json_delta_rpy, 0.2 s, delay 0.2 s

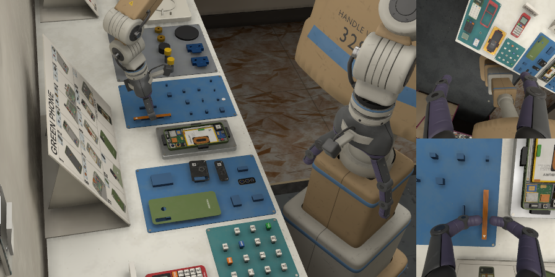R 228 -531 23, -23 13 -97, 50 86 0, 12, tips 0 -14 130, 0 14 130. L 386 136 416, 0 0 -100, 0 -100 0, 126, tips 0 75 146, 0 -74 147. Base. Camera 1002 404 1096, -53 -49 -69, -72 69 6

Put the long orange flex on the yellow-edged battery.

{"right": {"position": {"x": -0.2, "y": -0.1, "z": -8.2}}}
